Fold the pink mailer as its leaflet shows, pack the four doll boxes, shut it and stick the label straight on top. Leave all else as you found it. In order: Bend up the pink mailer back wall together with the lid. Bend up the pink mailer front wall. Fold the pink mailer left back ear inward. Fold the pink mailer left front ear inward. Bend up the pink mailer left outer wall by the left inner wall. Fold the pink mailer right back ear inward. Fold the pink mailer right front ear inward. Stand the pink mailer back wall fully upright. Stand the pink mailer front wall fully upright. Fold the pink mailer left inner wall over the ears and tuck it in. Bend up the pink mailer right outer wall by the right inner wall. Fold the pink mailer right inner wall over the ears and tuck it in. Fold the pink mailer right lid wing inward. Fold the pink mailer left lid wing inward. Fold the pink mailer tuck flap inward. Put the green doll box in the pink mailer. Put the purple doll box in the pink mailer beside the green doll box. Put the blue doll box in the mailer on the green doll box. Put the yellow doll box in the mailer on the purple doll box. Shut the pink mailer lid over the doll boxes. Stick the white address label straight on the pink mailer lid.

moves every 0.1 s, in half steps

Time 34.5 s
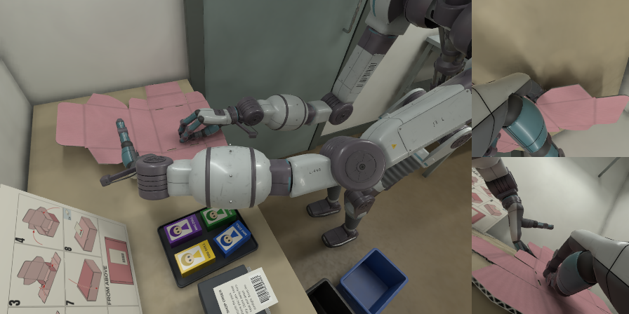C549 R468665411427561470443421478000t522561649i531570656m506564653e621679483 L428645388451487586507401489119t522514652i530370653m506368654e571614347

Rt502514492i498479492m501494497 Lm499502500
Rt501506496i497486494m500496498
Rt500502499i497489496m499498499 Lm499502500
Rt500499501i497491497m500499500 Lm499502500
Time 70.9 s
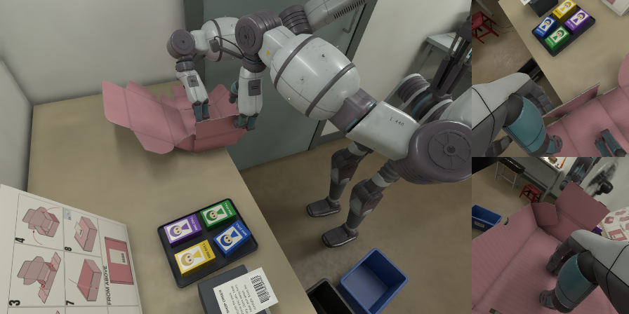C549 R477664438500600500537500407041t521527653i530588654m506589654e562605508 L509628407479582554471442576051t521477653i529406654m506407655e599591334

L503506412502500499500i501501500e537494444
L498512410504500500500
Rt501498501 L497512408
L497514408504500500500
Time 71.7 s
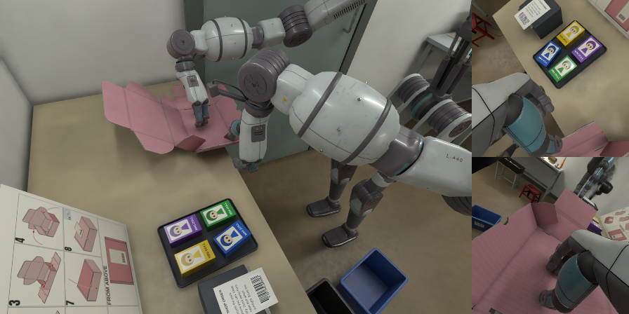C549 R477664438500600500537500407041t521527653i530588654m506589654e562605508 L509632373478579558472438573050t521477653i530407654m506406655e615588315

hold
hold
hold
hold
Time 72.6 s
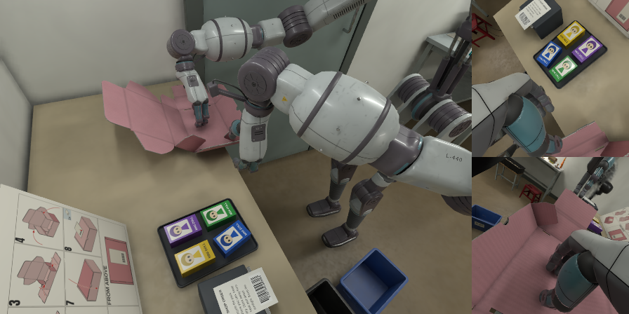C549 R477664438500600500537500407040t521528653i530588654m506589654e562605508 L509630373478579557472439574050t521477653i530407654m506406655e615587314

L504442483498504501500
R504518498 L507460484496512502500t500499500i500501500m500501500
R511518480 L505474481488530503500
R520518459497498499500t501499500 L507484475479548506500t500498500m500502500
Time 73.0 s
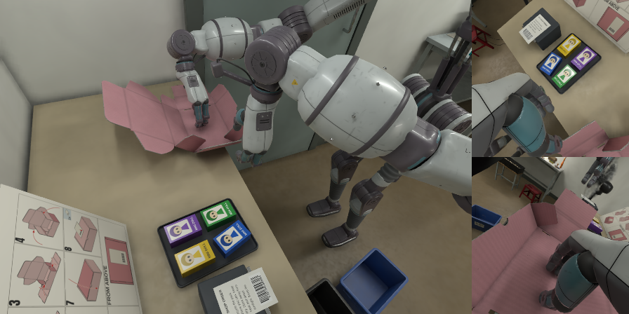C549 R477664437500600500537500407045t521523654i530588654m506589654e562606508 L511620369483581556481442579049t521477653i530408654m506407655e615582310

R523520445 L511496474475556508500t500497500i500501500e511462469
R524518443497496497500t501508499 L512502471475556508500t500493499i500504500m500502499
R526518442t501512498 L512504471475556508500t500499500i499500500m500501500
R524518443495498498500t501514498 L514508475475558508500i500501500m500501500
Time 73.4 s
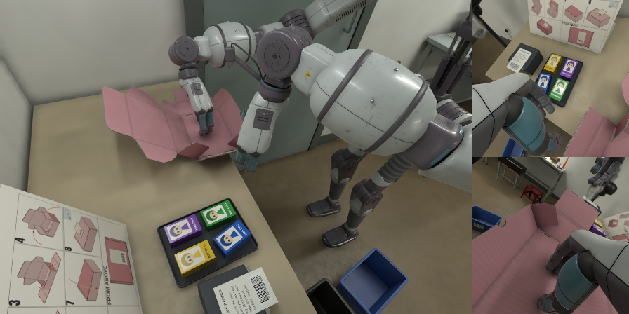C549 R481664427500600501539501408048t522519654i530588654m506589654e563607503 L514620362499590543521458588042t521472653i530410654m506409654e618575304

R524518443495496498500t501515498 L512506478473558509500t500502500
R525518444t500514499i500501501 L512506478473556509500t500499500m500502500e528472469
R524518443t500512499 L514506477475556508500t500498500m500501500e532472467
R526518442497498497500t500510499i500502501 L514506477477556507500t500494499i500503499m500502499e537476468
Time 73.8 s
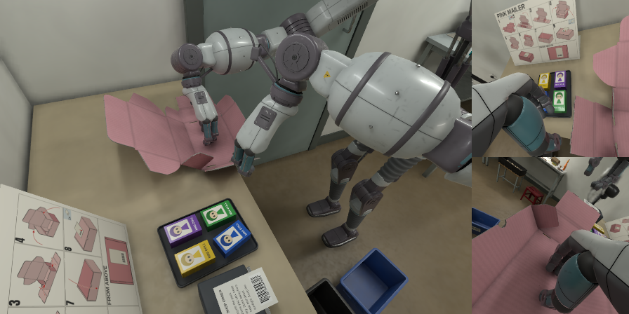C549 R486664415500600500541500409038t522529653i530586654m506589654e564608497 L518621357508597523560477577042t521473653i530410654m506411654e624569297

R527518444497496497500 L516508476475556508500t500501500i500499500m500501500e539480469
R524518443t500506500i500504501 L514506477478552509500t500496500i500502500m500502500e540482471
R525520444497498499500t499504500i500505501 L509506485487532505500t500502501i500499501m500500501
R524520447497496499500t499503500 Lt500499500
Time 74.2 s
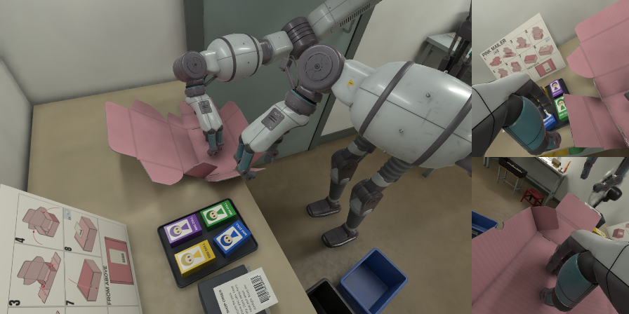C549 R491664404500600500543500410036t522531653i530587655m506589654e564609490 L522622352507600505584491554038t521470653i530411654m506412654e631566292

R516520465t499503499i500504500 Lt500502500i500501500
hold
Rt499502500i500504500 Li500501500
R503520497t499501500
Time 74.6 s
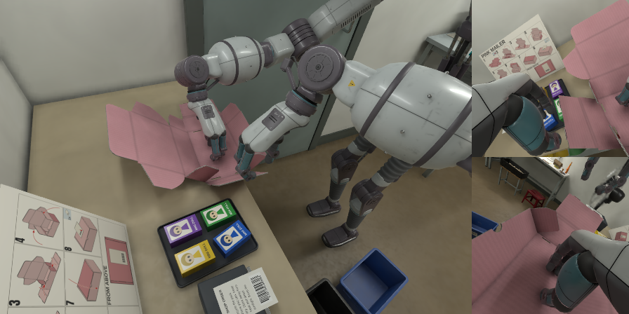C549 R492664400500600500544500410037t522531653i530588654m506589654e565609488 L522622352507600505584491554040t521472653i530412655m506411655e632566292

hold
Rt499500500
Ri500501500
hold
Rt499500501i500500501
L495502498
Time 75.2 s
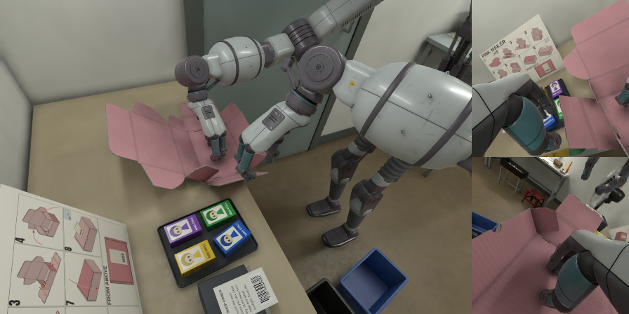C549 R492664400500600500544500410039t522530653i530590655m506589654e565609488 L522622352507600505584491554040t521472653i530412655m506411655e632566292

Rt499499501
hold
hold
R510520477497498499500t499499500i500500499 L494502502500514500500
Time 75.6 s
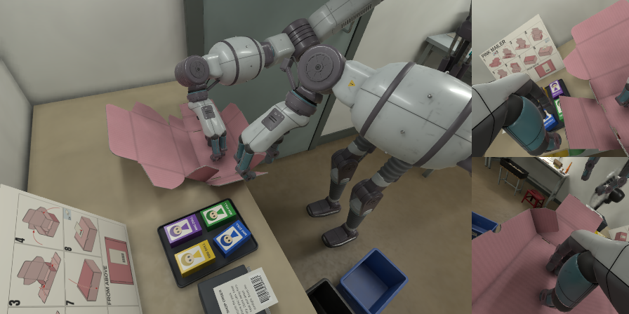C549 R492664399500600500544500410040t522528653i530588655m506589654e565609488 L521622352507600505585491553040t521472653i530412655m506411655e631566292

R520522455497496499500 L493502505499526503500
R526522442t498503500 L493502505499528503500
R525522444497496497500t498508499 L495504504501528502500
R517520463t499513499 L493502505502528504500
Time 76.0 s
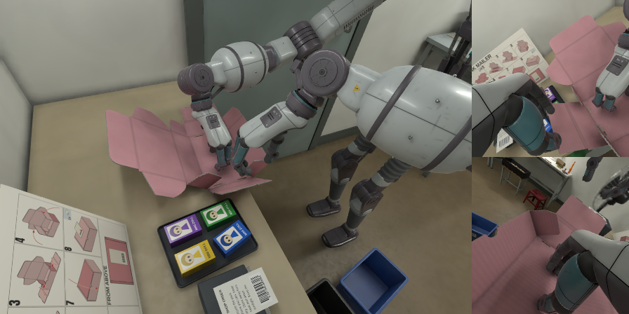C549 R497664389500600501546501411050t521517654i530588654m506589654e565608481 L520622354506600503594493533040t521472653i530412655m506411655e634565290

R507516486t499516498 L491502506500528504500
R500492506t500516498i500500501 L492502507500530504500
R497464519495502498500t500513498 L493502509501530502500e510488492
R490452528496524500500t501503500 L491500510501528502500e504486494
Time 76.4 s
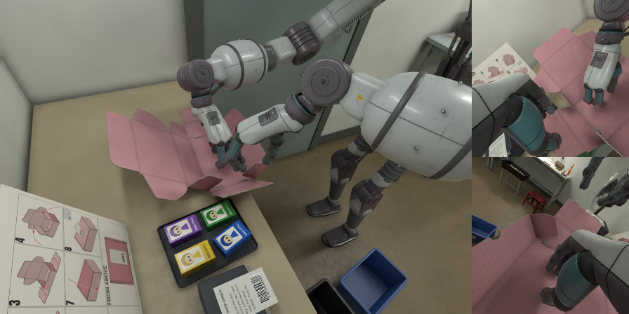C549 R496659390500600500544500410034t520534652i530588655m506589654e565609483 L519622355504600501599496512040t521472653i530412655m506411655e636564289

R489462537499546498500t501494501i500501500m500501500 L493502514500528504500
R493488542503558497500t501491501i500503500m500503500 L494510517502528504500
R491492541504562498500t501495500i500501499m500500501 L492508516501528502500
R489496541504562498500t500495500i500503499m500503500 L488510518499528503500
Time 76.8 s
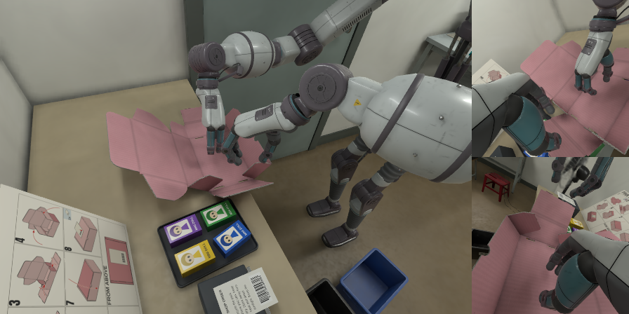C549 R494654399501600501502501400043t521527653i530590654m506590655e571616495 L517623359502600500599498490040t521472653i530412655m506411655e636562288

R491500541506562498500t500498500i500501500m500501500 L487516521499530503500
R491498541506562498500t500495500i500504500m500504499 L488516522501536502500
R490496539504562498500t500498500i500501500m500501500 L485516528503546501500
R490498539504562500500t500496500i500504500m500504500 L478528541503558501500
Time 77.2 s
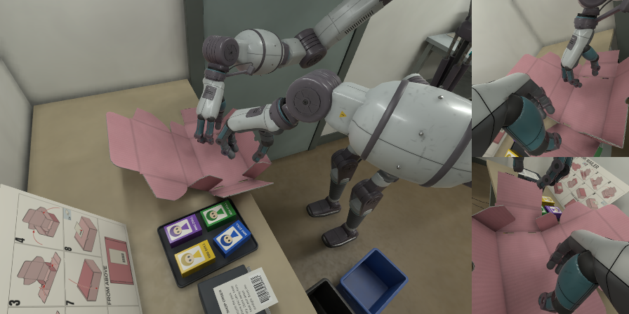C549 R491653408504600503456504410050t521523653i530593654m506593654e579623502 L513626364500600500592500460040t521472653i530412655m506411655e633562290

R491498536506562500500t500498500i500502500m500502500e538528502 L467538557501564502500e445508533
R491500530506562500500t500496500i500504500m500504500 L457548569501568502500
R491500525506560498500t500499500i500501500m500501500 L454550573501566502500
R492498523504560494500t500497500i500503500m500503500 L463562563502554499500
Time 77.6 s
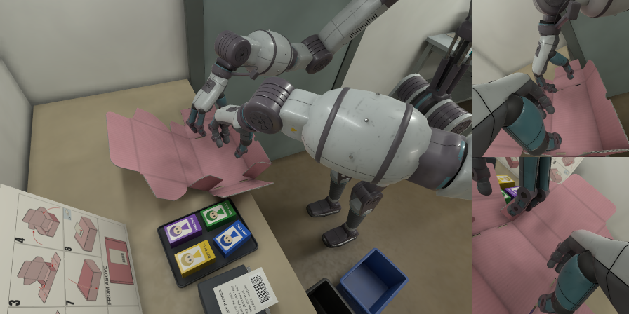C549 R489652415508600503421508440056t521520653i530596654m506596654e586628501 L504636379499600501562502421040t521472653i530412655m506411655e618566300

R492496523501560491500t500498500i500501500m500501500e503504497 L472570548500538500500
R494496522495558487500t500497500i500503500m500503500e497498499 L482580531500520500500
R492494523490556480500i500501500m500501500e495498493 L488588518
R491494521487556479500i500502500m500502500e495496487 L491586510
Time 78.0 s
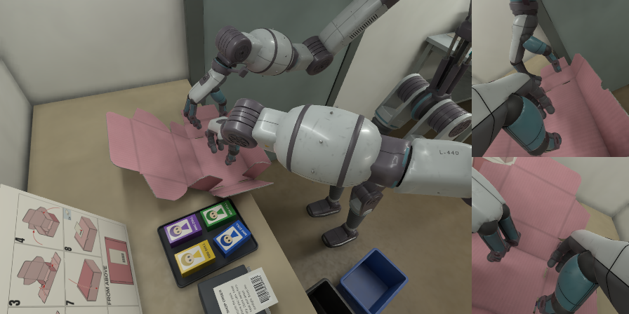C549 R488650419519598491404517478061t521517653i530598654m506599654e587628500 L500653385500600502551502414040t521472653i530412655m506411655e610576311

R490496519487556479500t501499500e489492500 L497582508
R490494519487556479500t501498500i500502500m500502500e488492498 L498564505499500503500
R491494521487558479500e484490504 L501550502
R494494517487558479500t500498500i500502500e489492500 L502528499
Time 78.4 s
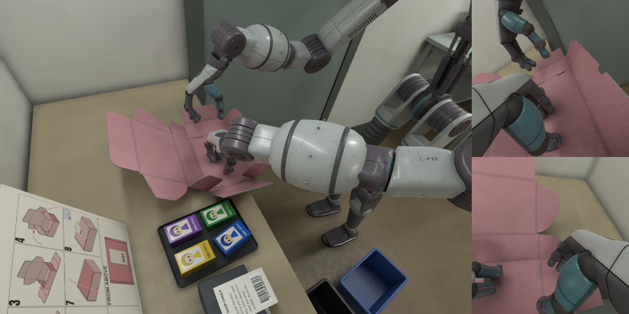C549 R486648423526592471407532518064t522516653i530600654m506601654e584627500 L499663386499600501551502414040t522472653i530412655m506411655e609582316

R490494519487556479500m500501500e484490504
R488496518486556477500m500501500e489494494 L503520501
R486496519486556477500t500499500i500501500m500501500e492496490
R485494517487556479500m500501500e488494498 Lt500501501
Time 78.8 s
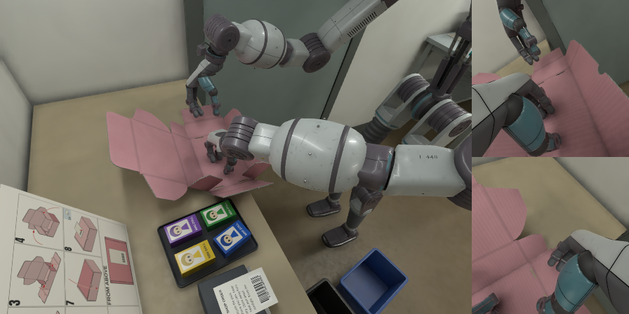C549 R484646426524584451428549549067t521514653i530602654m505602654e583625499 L500663386499600501551501414040t521472653i530412655m506411655e609582316

R486496519487556479500t500499500i500501500m500501500e488492503
R485498521485554478500t500498500i500501500m500501500e488492507
R480498521482550477500m500501500e490492506
R478502524473536476500t500499500e496498500
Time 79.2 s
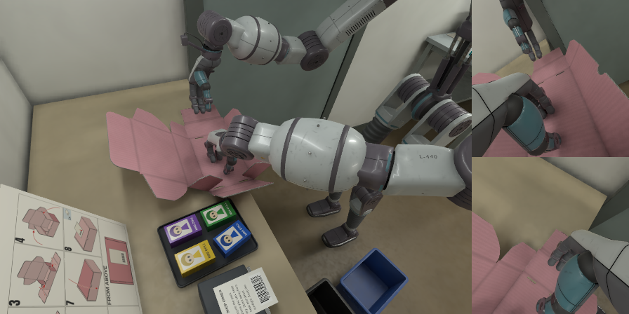C549 R481646430514573433461567564069t521513653i530602654m505603654e581624500 L500663386499600500551501414040t521472653i530412655m506411655e608581316

R472502527462522476500e496496510
R465506536457516474500e486488525
R457504543458516476500e484486519
R469502530475510486500
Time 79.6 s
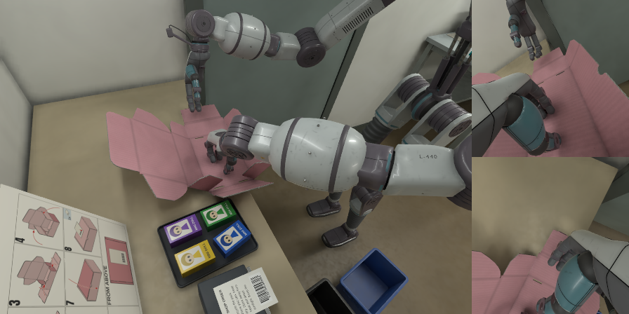C549 R474646437516547413482588544069t521513653i530603654m505603654e578622503 L500663386499600500551501414040t521472653i530412655m506411655e608581316

R489502509 Lt501502501
R497500497500500500500 L503520497
Lt501501500
hold
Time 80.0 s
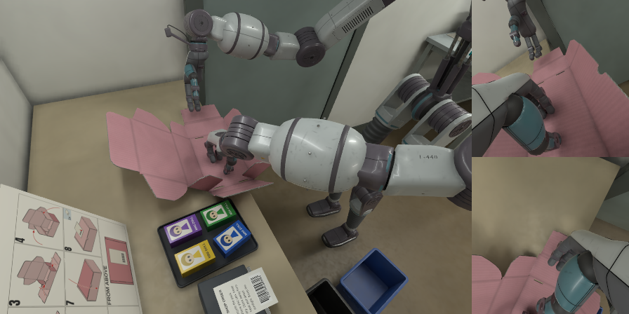C549 R473645437516546412483589543069t521513653i530603654m505603654e578622503 L500663386499600500551501414040t521471653i530412655m506411655e608581316

hold
hold
Lt500502501
R496502500 Li499499500
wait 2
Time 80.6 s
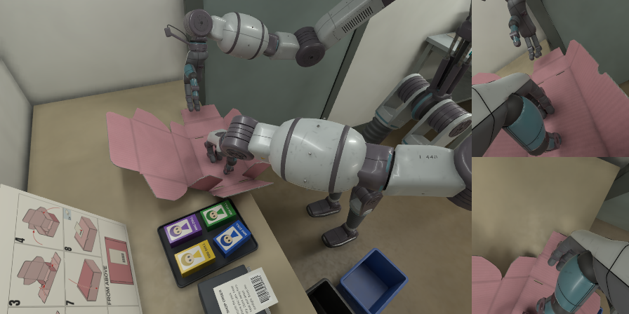C549 R473645437516546413483588543069t521513653i530603654m505603654e578621503 L500663386499600500551501414040t521472653i529412655m506411655e608582316

Li500499500
hold
R477510490493500509500 Li501499500
R438522476485498526500
R410532465478498537500
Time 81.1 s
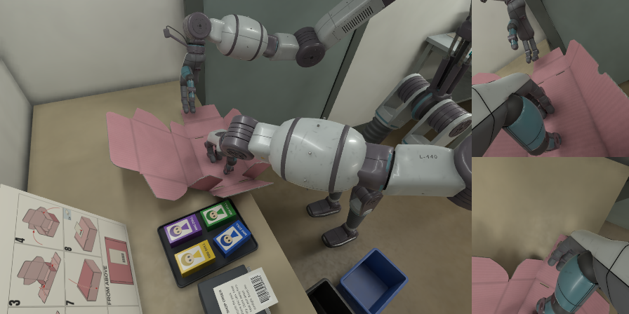C549 R465648434512540409471589536069t521513653i530603654m505603654e576620500 L500663386499600500551501414040t521472653i530411655m506411655e608581316

R399534464476498542500 Li500501500
R429530453481500534500e490490491
R481522438490504517500e505504502 Lt500503500
R521504446500504500500e511510515
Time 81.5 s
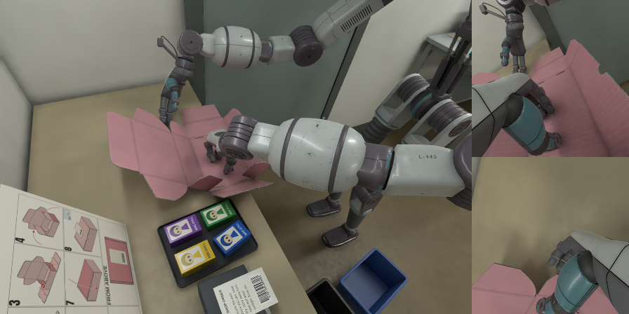C549 R454652424506531405455585525069t521513653i530603654m505603654e575619498 L499663386499600500551500414040t522472653i530412654m506411655e608581316

R543484472507502484500e505504524
R545468493513502473500
R549468493520502464500 Lt499503501
R551474477525502460500
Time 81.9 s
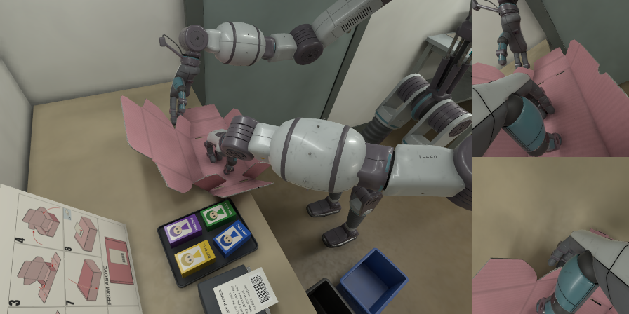C549 R464647421510539408471589534070t521513653i530603654m506604654e574618501 L499663386499600501551501414041t522473653i530412654m506411655e609582316

R545480458526500463500 Lt499502501
R537490442521498472500e464468465
R531500438517498484500m500498500e473474481
R524512438512498493500e485484480
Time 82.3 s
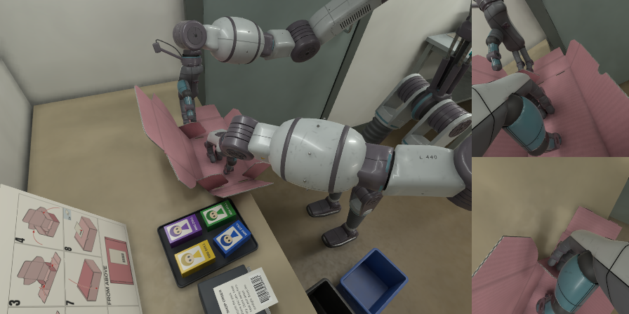C549 R473645410518550415488586549070t521513653i530603654m506604654e568613495 L500663386499600500551501414040t522472653i530412654m506411655e608581316

R515518436507498497500e485486480
R504522442e482482488
R495522461e485484495 Lt500502501
R493512488500500500500m500501500e489486509
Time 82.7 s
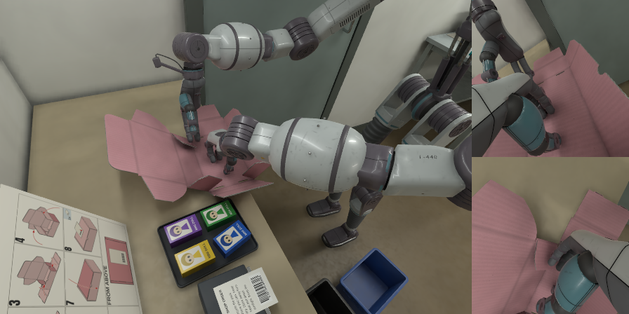C549 R475649399519553417488585552070t521513653i530603654m506603654e565609492 L500663386499600500551501414040t521472653i530412654m506411655e608581316

R496498510i500500501e493492525
R495488536498500501500e500498537
R494482559e504504548 Lt499503501
R484482571494500502500e507504553
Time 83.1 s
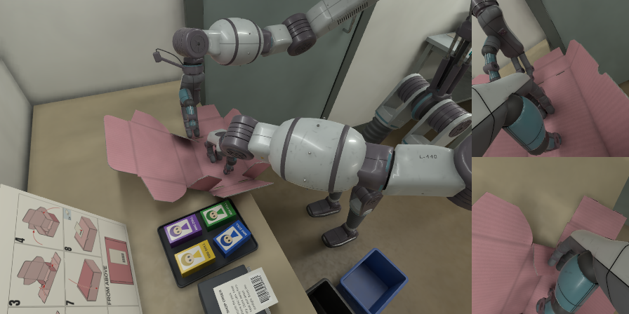C549 R475646406518553417488585551070t521513653i530603655m506603654e564609500 L500663386499600500551501414040t521472654i530412654m506411655e608581316

R467494578488500503500e506500552
R474502584486500503500 Lt500503500
R503504592491500506500i500500499
R531506597496500506500
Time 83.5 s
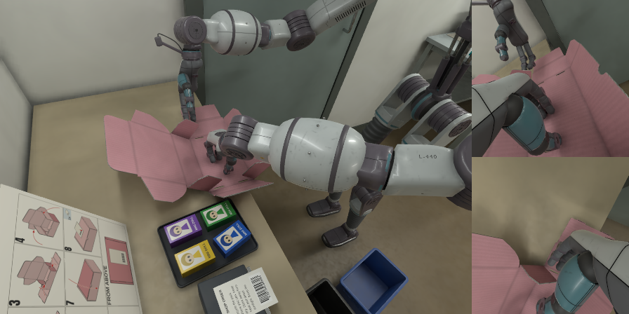C549 R471645424517547413485588545070t521513653i530603655m506603654e568611513 L499663386499600500551501414040t522472653i530412654m506411655e608581316

R548502601496500506500
R543502578497498503500
R521504537
Lt500503501
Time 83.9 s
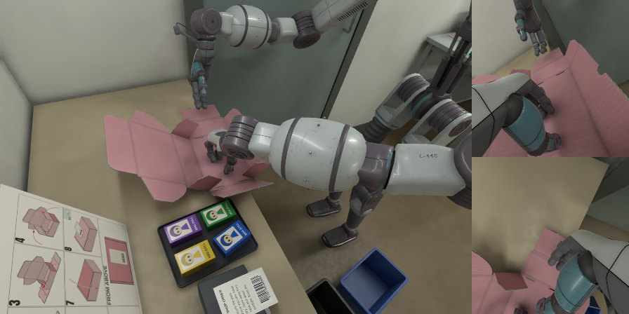C549 R480645441516546412482588543070t521513653i530603654m506604654e578616528 L500663387499600500551501414041t521473653i530412654m506411655e609582316

hold
hold
hold
hold
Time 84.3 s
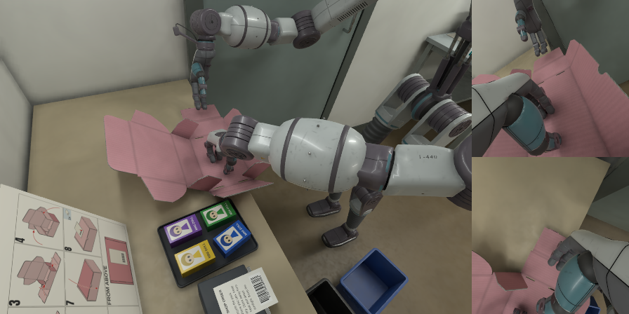C549 R480646440516546413482588543070t521513653i530603654m506604654e577615528 L500663386499600500551501414040t521472653i530412654m506411655e608581316

hold
hold
R533516512502500488500
R566528525504500477500
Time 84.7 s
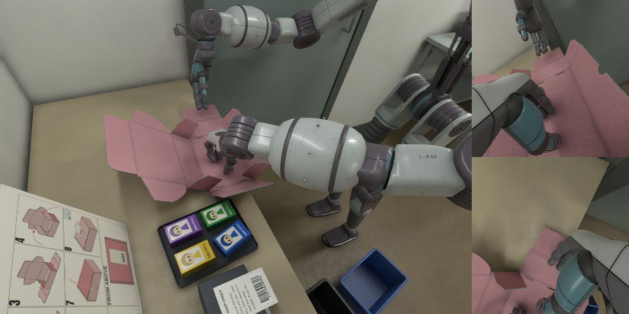C549 R482646441517546413485589543070t521513653i530603654m506604654e578616529 L499663386499600500551501414040t522472653i530412654m506411655e608581316

R580534532504500472500
R579530530504500472500e533514534
R579532530503500471500e532510537
R576532523504500472500e523496547
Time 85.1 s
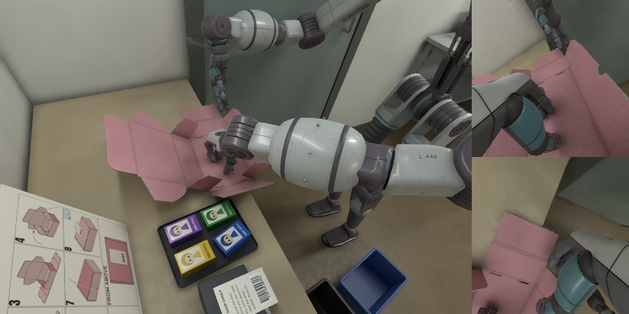C549 R500653448525544414503589546070t521513653i530603654m506604654e586620536 L500663386499600500551501414040t521472653i530412654m506411655e608582316

R554524484501498482500e509494522
R527514446
R497494441500498500500
R473476461499500507500 Lt500503500
